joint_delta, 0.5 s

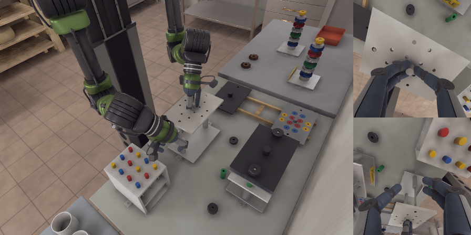R joints 18 -3 130 38 -98 157, 431 -232 216, -7 25 -97, -90 -44 -4, 43, tips 0 -31 145, 12 29 146, -12 29 146. L joints -36 2 128 19 -96 156, 378 -39 222, -2 3 -100, 38 -92 -3, 4, tips 0 10 143, 12 -11 146, -12 -12 146. Torso joints 670. Base. Camera 750 -504 800, -48 48 -73, 77 64 -9

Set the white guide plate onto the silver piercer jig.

R500500500500500500501t500500500i500500500m500500500 L488485480481531490496t500490496i500509497m500511496 B500500500
